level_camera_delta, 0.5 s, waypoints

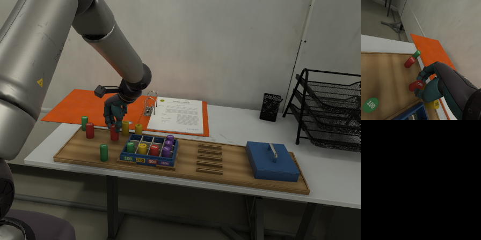R -179 467 866, 0 100 0, -63 0 78, 20, tips 15 29 124, 24 65 125, 6 63 126, -10 40 61, -21 39 55. Base. Camera 538, 4 44 90, 100 -8 0

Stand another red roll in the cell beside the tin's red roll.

R568442469501500501485t500512497i499494498m500493498r500501496l500501497 B500500500
